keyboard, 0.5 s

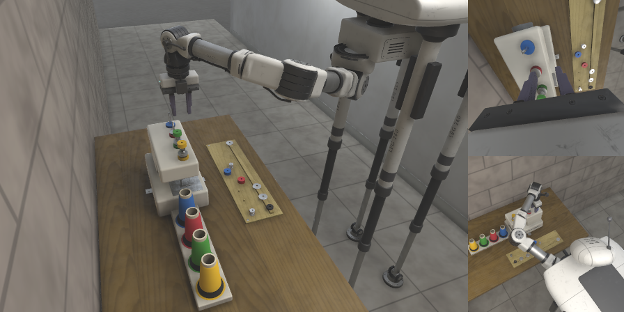R -166 518 971, -1 100 0, 94 1 33, 37. Base. Camera 775, 0 58 81, 100 0 0

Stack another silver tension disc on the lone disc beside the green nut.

> d43 f53 w50 z3
